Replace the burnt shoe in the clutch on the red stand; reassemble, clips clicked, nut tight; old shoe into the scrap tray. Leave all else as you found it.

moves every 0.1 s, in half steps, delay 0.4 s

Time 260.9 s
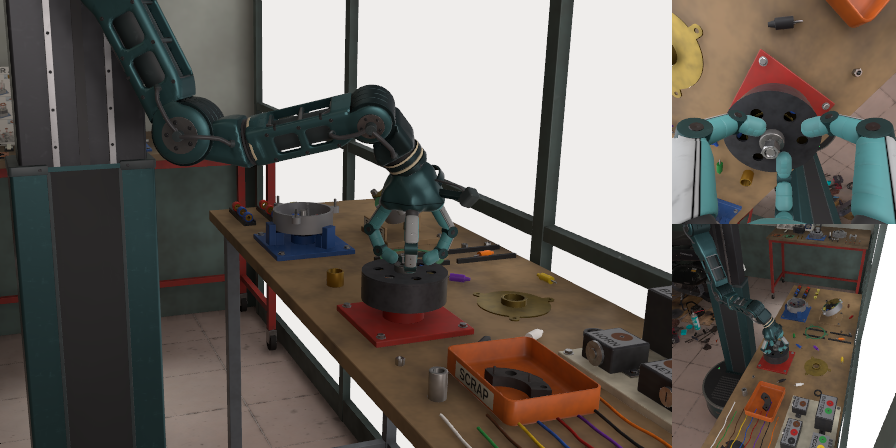C515 R536596546499600500410499457045t500470636i526515636m471517637e456545550

R436502490502490500500
R432504462502490504500
R462498446500492500500i494496498
R508498446500492500500i498499500
R546504454500490500500
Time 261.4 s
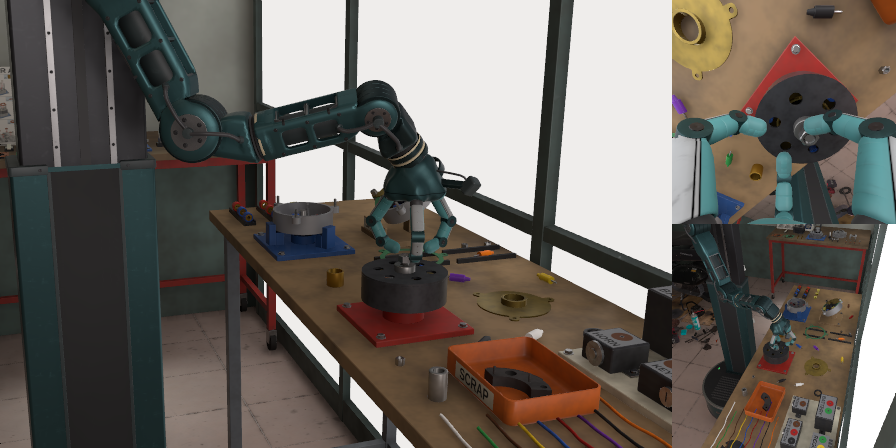C515 R534595558501600499414500449048t500470636i532518638m474515636e450548553

R570504464498492500500t500504499
R566504496500492502500
R542500532500492500500
R512496562500490498500
R488496572500492498500t500499500
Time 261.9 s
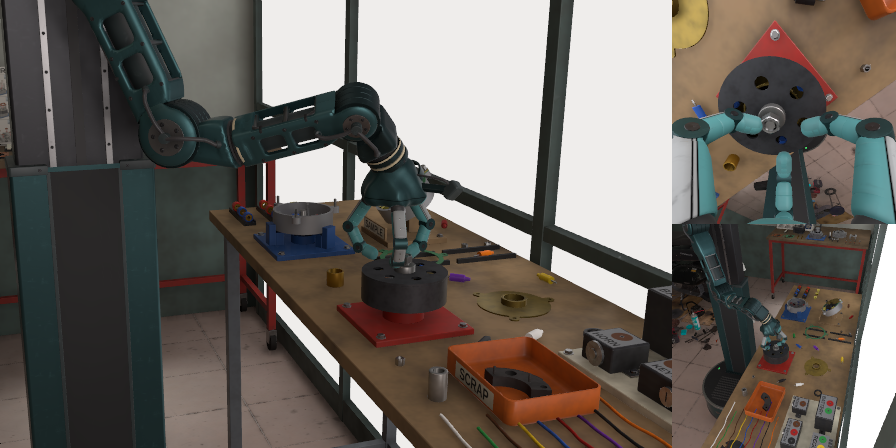C515 R531595548501600500419500441045t500467637i526515636m474515637e454545548

R466500554498492500500m506496498
R448504516500490500500m502499499
R440502476502490500500
R442506450502492504500i495497498
R474500440502492500500
